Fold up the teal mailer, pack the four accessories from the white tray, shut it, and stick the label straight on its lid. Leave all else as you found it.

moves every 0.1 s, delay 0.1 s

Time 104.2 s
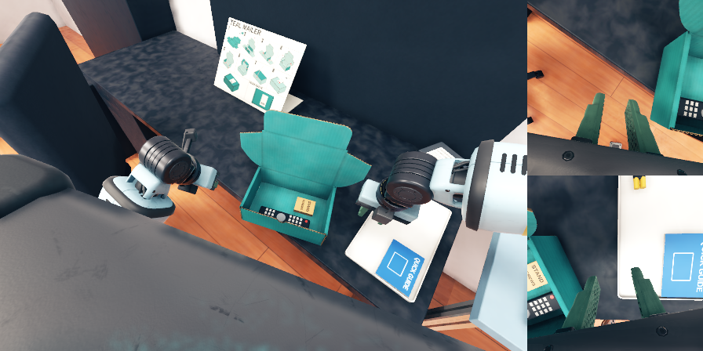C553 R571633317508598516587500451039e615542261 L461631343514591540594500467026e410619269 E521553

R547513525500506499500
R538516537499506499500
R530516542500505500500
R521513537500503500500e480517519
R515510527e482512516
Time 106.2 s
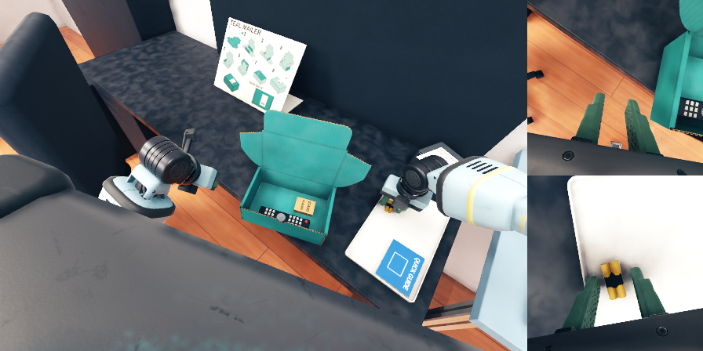C553 R600659339510598514581500442039e605565266 L461631343514591540594500467026e410619269 E521553

R500500500
hold
hold
R500498500
R500487500
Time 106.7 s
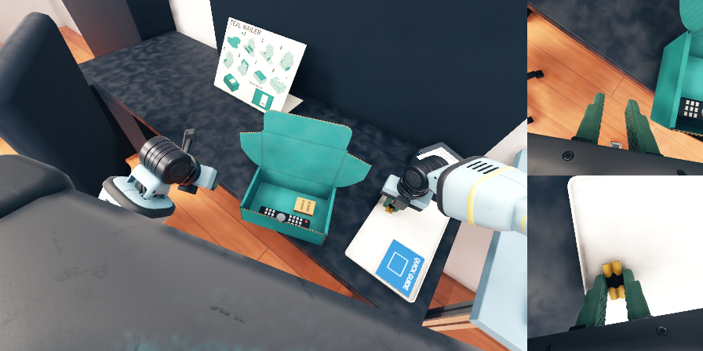C553 R600659339510598514582500443020e605565266 L461631343514591540594500467026e410619269 E521553

R500473500e510478498
R497458495e516466494
R492451487500499500500e522462488
R484460473499496500500e524466482
R474476459499493501500e523474479
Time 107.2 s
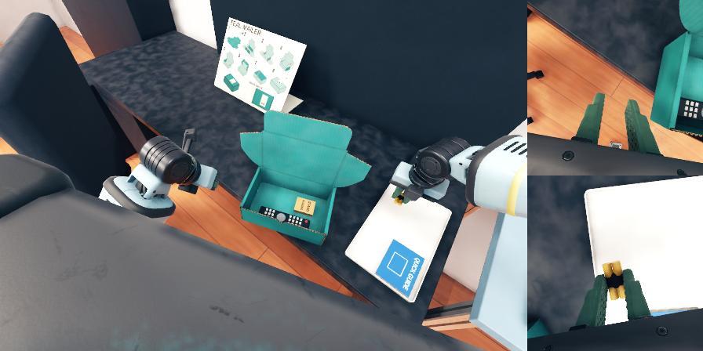C553 R598640336510598516583500444020e612552263 L461632343514591540594500467026e410619269 E521553

R465485456499492501500
R458490460499491500500
R449495474499491500500
R442496490500491501500e482497520
R438498503500491500500e471499530
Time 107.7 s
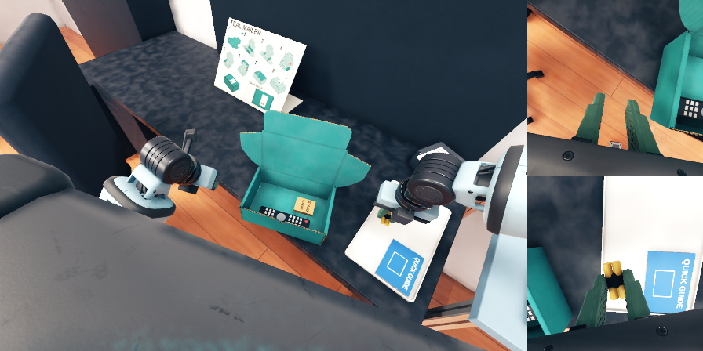C553 R575633317507598516591500458020e619543257 L461632343514591540594500467026e410619269 E521553

R438498510500491500500e465502532
R441500517499491500500e460506531
R445502526500491500500e456509530
R447504531500491501500e454512527
R449505534500491501500e452514524
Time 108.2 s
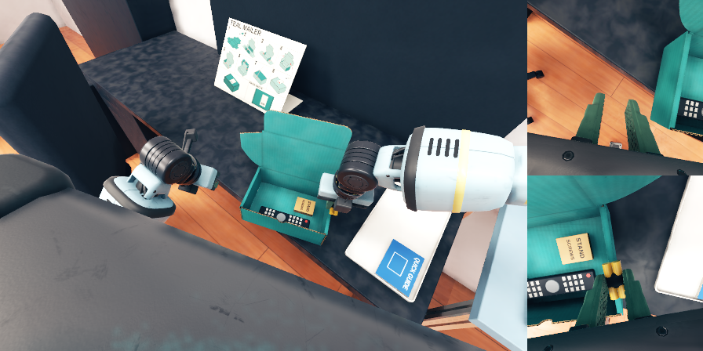C553 R543634326505599516597500474020e599545274 L461632343514591540594500467026e410619269 E521553

R450503536501491500500e448514520
R451504534501492500500e446516516
R459503529501495500500e453514510
R471503521501498500500e464512506
R485501511
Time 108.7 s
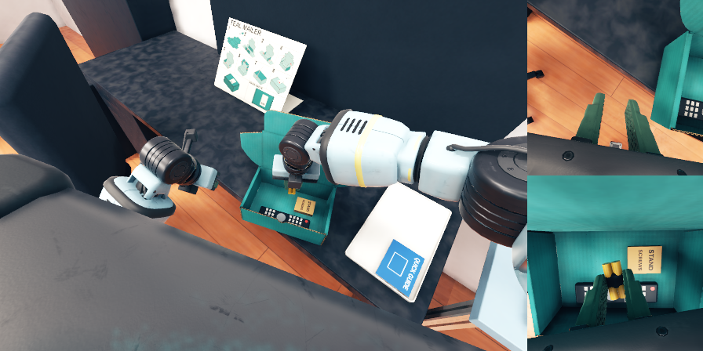C553 R518636343502599516599500487020e571553284 L461632343514591540594500467026e410619269 E521553

R496500504
hold
hold
R500508500
R501516500
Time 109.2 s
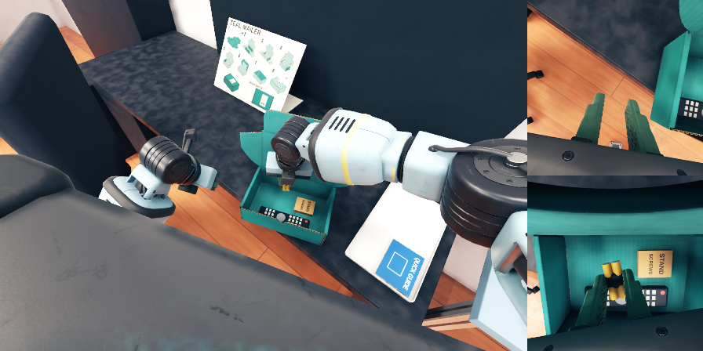C553 R515636345502598517599500487020e566555284 L461631343514591540594500467026e410619269 E521553

R501526501
R501532501
R501535500
R501533500
R501528500e487516496
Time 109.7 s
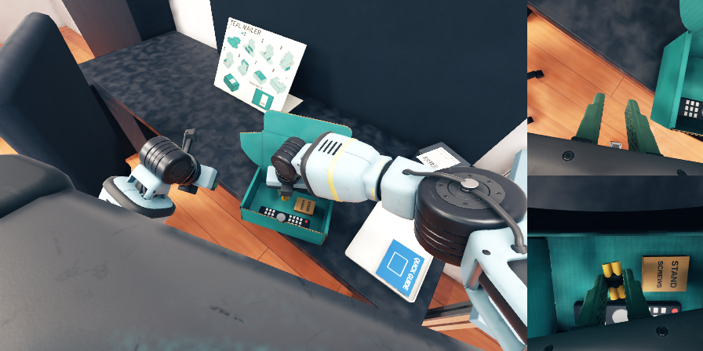C553 R516652345502599517599500487020e562565283 L461632343514591540594500467026e410619269 E521553

R500520500
R499509500
R500503500500500500510
hold
hold
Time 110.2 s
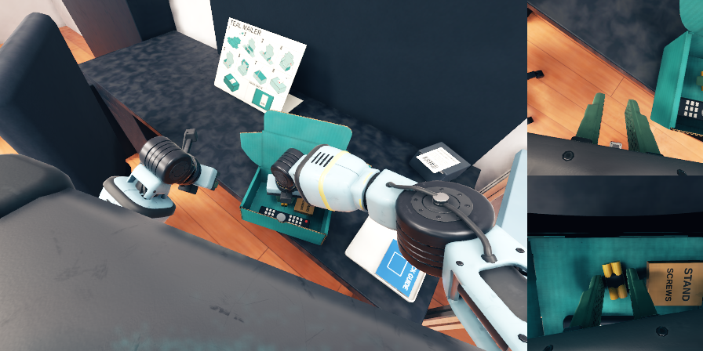C553 R516659345502598517599500487030e557570281 L461632343514591540594500467026e410619269 E521553

hold
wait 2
R500475500
R501450499
R509442496500504500500e530458507
R517451488498507500500e534461502
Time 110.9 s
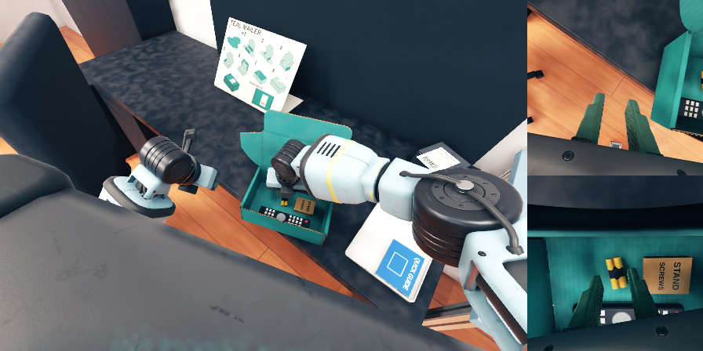C553 R516648345502598518599500487030e563563283 L461632343514591540594500467026e410619269 E521553

R531467478498509501500e544469496
R543484470498511501540e552478489
R549493466497512501540e553484484
R550497465497512501540e550488480
R549499465497512501540e548489477
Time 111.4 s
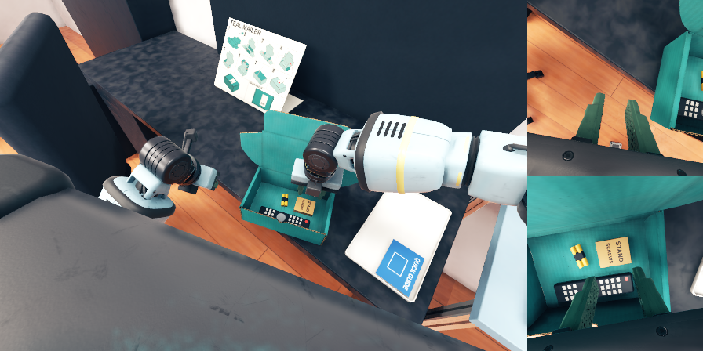C553 R534633332504599514595501470050e586548280 L461632343514591540594500467026e410619269 E521553

R549500465498512501536e546491474
R550505464497512501500e544496471
R549506466498511501500e539497469
R549512467498511500500e536501467
R548514468497512500500e533503466
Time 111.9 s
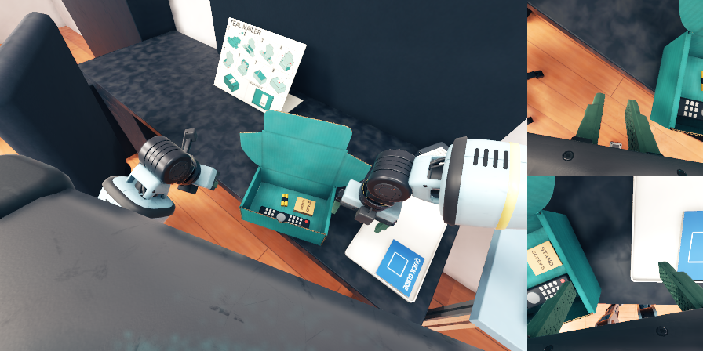C553 R561634314504599510587501450100e611544265 L461631343514591540594500467026e410619269 E521553

R548515467497512501500e531504465
R546514469498510501500e528503464
R537511475499506500500
R526508482499503500500
R514505491
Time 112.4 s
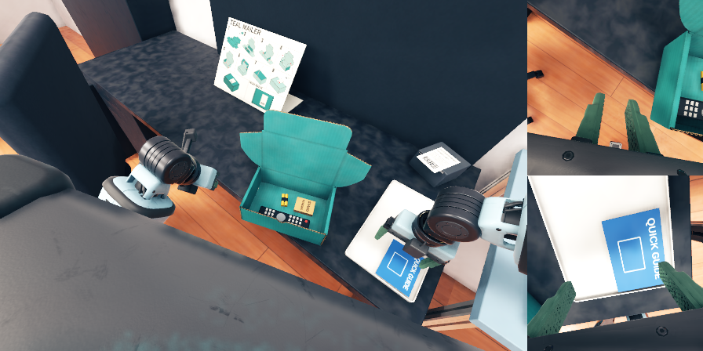C553 R585641298505600506576500435100e627546246 L461631343514591540594500467026e410619269 E521553

R505501498
hold
hold
R498507502
R496516504
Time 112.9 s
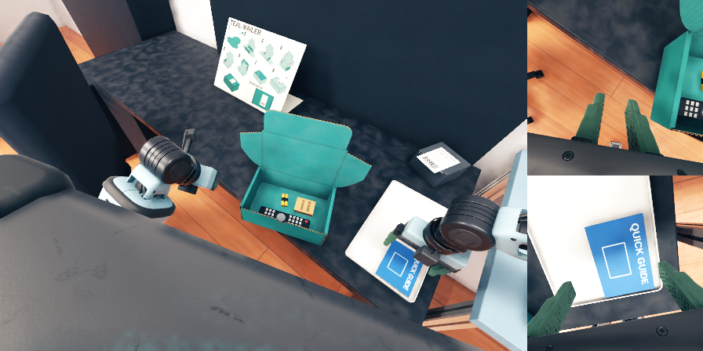C553 R589643295505600505575500434100e629546243 L461631343514591540594500467026e410619269 E521553

R495525505
R495529505e493525507
R497526503
R499520501
R500510500501501500500
